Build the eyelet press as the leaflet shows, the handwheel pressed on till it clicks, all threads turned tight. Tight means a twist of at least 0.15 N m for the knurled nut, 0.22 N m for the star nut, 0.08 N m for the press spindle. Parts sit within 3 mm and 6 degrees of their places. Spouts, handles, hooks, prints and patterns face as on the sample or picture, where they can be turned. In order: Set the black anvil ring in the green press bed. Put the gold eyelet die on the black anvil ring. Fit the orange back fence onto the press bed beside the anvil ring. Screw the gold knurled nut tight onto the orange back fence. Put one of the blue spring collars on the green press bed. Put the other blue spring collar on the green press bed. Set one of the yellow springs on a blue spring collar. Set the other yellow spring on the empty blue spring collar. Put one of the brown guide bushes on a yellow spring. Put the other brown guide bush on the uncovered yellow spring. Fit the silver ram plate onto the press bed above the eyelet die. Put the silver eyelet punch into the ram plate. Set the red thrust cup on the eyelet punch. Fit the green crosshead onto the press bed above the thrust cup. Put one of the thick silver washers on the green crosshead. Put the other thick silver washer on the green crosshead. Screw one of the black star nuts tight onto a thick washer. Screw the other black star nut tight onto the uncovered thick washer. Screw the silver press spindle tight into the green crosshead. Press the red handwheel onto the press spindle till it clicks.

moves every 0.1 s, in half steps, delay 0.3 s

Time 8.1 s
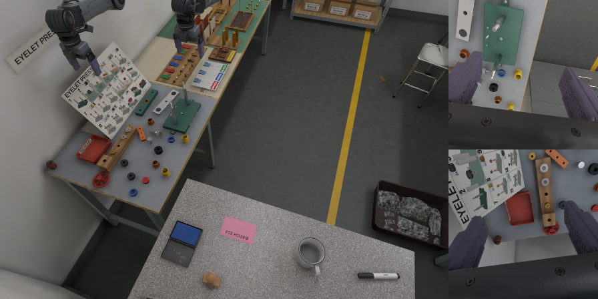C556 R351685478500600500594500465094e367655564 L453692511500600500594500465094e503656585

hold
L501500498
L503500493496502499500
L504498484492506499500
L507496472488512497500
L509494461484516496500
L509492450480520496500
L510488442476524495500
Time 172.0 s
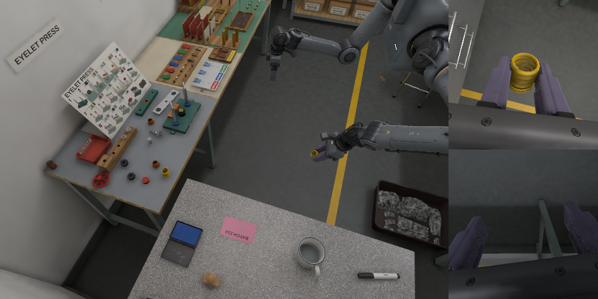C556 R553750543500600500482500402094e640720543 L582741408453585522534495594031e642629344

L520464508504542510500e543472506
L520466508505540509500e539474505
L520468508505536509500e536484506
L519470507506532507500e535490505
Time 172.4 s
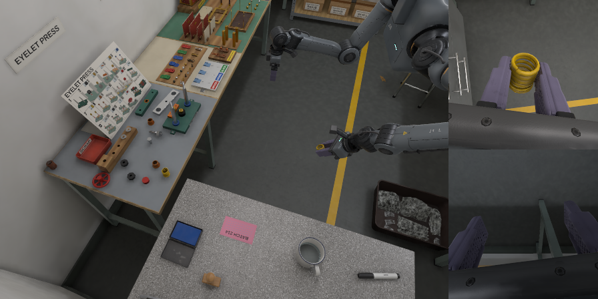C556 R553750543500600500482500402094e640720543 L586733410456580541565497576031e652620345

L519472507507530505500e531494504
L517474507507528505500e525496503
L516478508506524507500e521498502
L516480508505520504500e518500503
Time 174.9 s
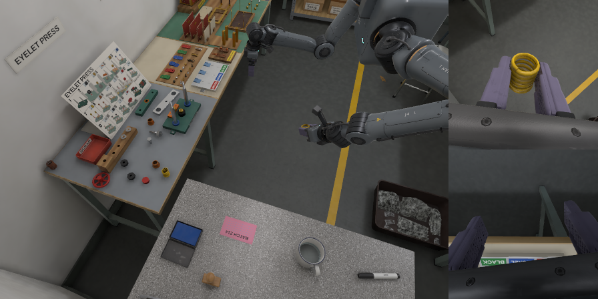C556 R519750555500600500484500401094e606720557 L563720427473570566593500538031e634617361

B566486504
B568485504
B569485503
B569485503
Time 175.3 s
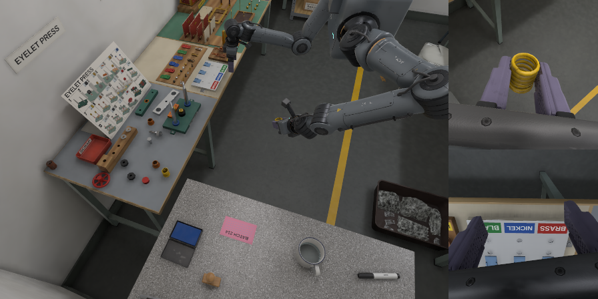C556 R492750564500600500485500401094e579720567 L537719436473570565592500539031e608617371

B569485503
B569486504
B568486504
B566486503
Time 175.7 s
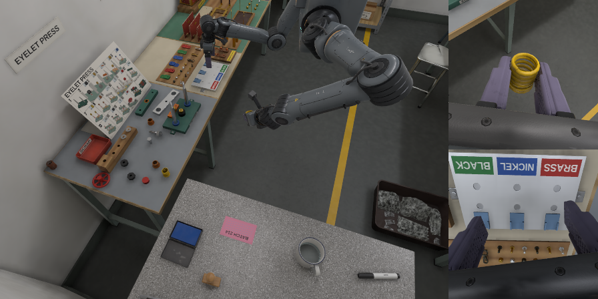C556 R462750574500600500486500401094e549720578 L508719447472570565592500540031e580617382

B563486503
B560487503
B557488503
B553489502
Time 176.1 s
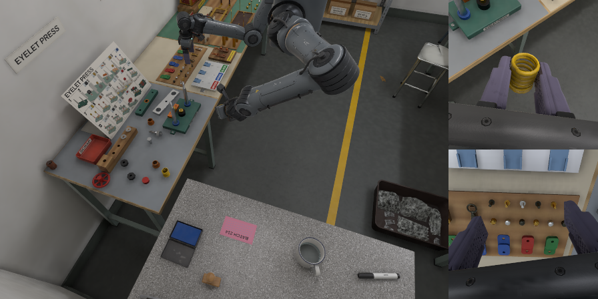C556 R433750583500600500487500401094e520720587 L480720456471570565591500541031e553617393

B548490502
B543491502
B538492502
B532493502
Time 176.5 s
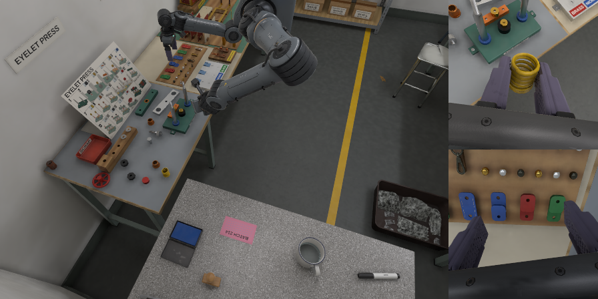C556 R409750591500600500487500401094e496720595 L458719464471570565591500541031e531617401

B526494501
B520495501
B514497501
B508498501
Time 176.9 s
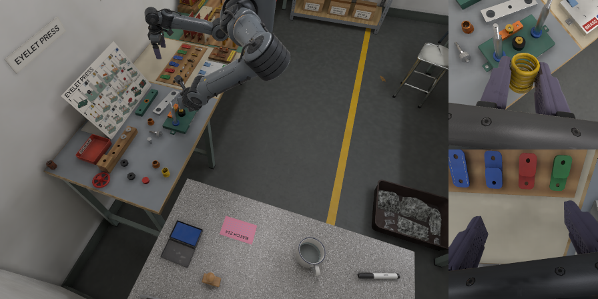C556 R395750595500600500488500401094e482720600 L444719468470570564591500542031e518617406

L503500499
hold
hold
hold
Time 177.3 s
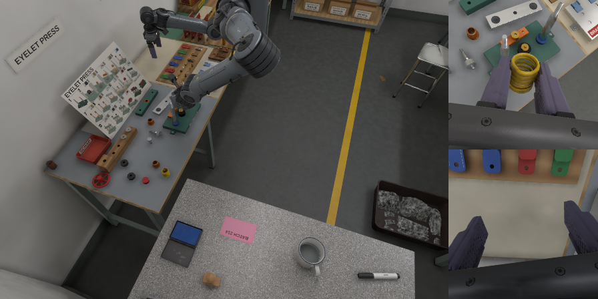C556 R391750596500600500488500401094e477720602 L440719470470570564591500542031e514617407

hold
hold
hold
L500480500
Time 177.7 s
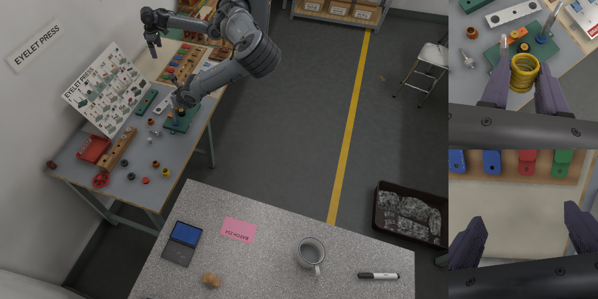C556 R391750596500600500488500401094e478720602 L440720470470570564591500542031e515617407

L497460503504500501500
L484452513511500504500
L473456524520500510500
L465482529525502512500
L464516531527502513500
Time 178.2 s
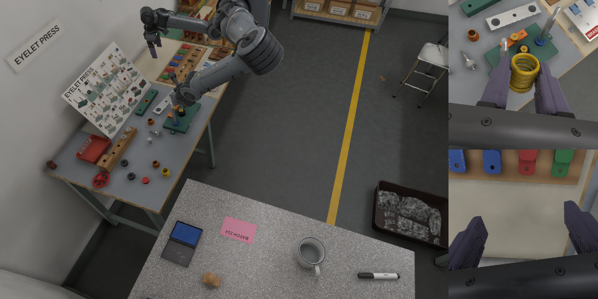C556 R391750596500600500488500401094e478720602 L440714470470569566591500542031e518615409

L461538534531500514500
L459550533533498515500
L462558530529500514500
L471562525523500511500
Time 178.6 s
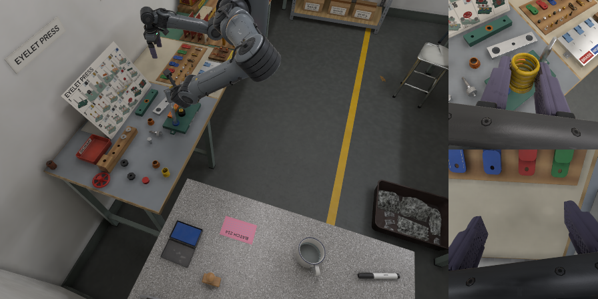C556 R391750596500600500488500401094e478720602 L432713477465552578591500541031e509625404

L483570515
L496572505504500501500
L500558500
L500538500
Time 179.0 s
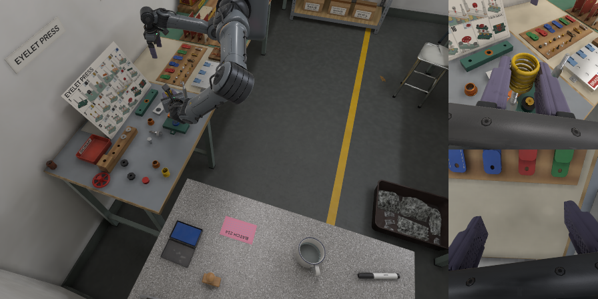C556 R391750596500600500488500401094e478720602 L425726483461531587591500541031e492641402

L500520500
hold
hold
hold
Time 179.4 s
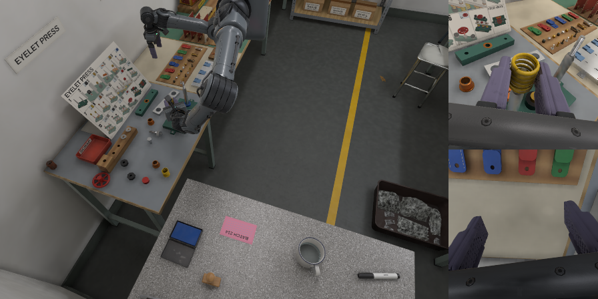C556 R391750596500600500488500401094e478720602 L424737483461531587591500541031e486648403

L501502498
L501506498
L500510500
L500510500
L500508500
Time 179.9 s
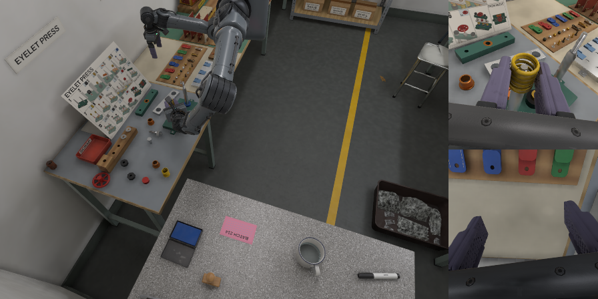C556 R391750596500600500488500401094e478720602 L425738483461531587591500541031e486648403

L500508500
L500508500
L500508500
L500508500
